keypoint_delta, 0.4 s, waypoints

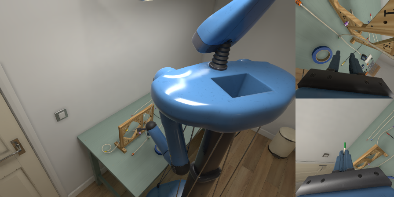R 79 683 1067, -71 51 49, 70 62 36, 4. L 66 1018 937, 5 81 58, 9 -58 81, 30. Base. Camera 1215, 2 60 80, 100 -4 0

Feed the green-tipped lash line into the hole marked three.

R519561492500514483493504486 L500500500 B500500500
